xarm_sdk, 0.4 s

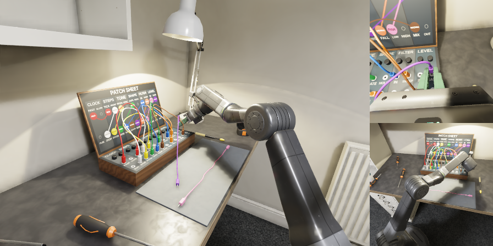R 868 -87 841, 66 34 -67, 46 -89 1, 10. Camera 66 427 1183, 78 -52 -33, -54 -84 5
arm.set_servo_cartesian([867.9, -86.7, 840.7, 179.5, -48.0, 28.1])
arm.set_gripper_position(77)

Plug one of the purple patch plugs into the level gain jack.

arm.set_servo_cartesian([868.4, -85.6, 825.3, 180.4, -47.5, 27.3])
arm.set_gripper_position(0)
